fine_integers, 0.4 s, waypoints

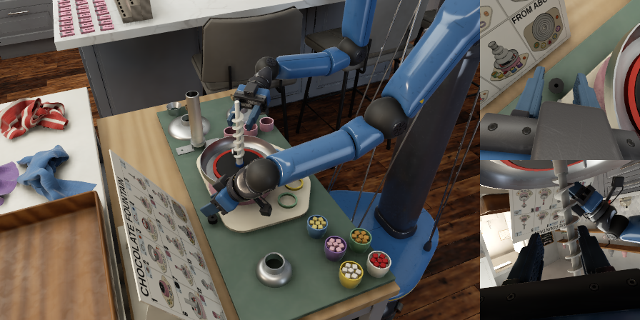R 540 -43 206, 67 69 -27, -72 70 0, 46. L 683 113 85, 42 -51 -74, -77 -64 0, 41. Base. Camera 845 814 835, -25 -72 -64, -93 36 -3
53991,-4344,20605,-7305,17290,5526,4643,68325,11320,8511,24262,-11357,9253,4091,0,0,0

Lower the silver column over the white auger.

55695,-12738,20166,-3185,18401,2411,5543,68323,11320,8520,24266,-11357,9258,4091,15,-5,0
